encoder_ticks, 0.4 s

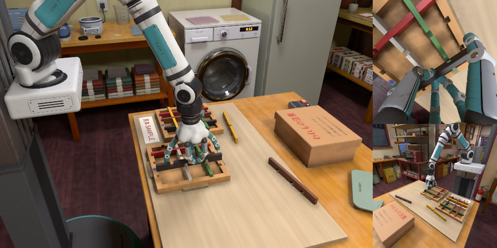R joints 29 40 112 6 24 56, 502 -228 85, 8 0 -100, 1 -100 0, 6, tips 0 -11 146, 90 -29 144, 6 10 146, -6 10 146, -89 -29 145. Torso joints 784. Base. Camera 277 -1018 710, 21 83 -51, 97 -25 -1
2373,2507,3324,2112,2318,2686,6,0,-11,146,90,-29,144,6,10,146,-6,10,146,-89,-29,145,784,0,0,2048

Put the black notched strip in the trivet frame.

2373,2517,3321,2113,2310,2684,12,0,16,126,89,-29,146,-6,-12,129,6,-11,129,-89,-29,145,784,0,0,2048
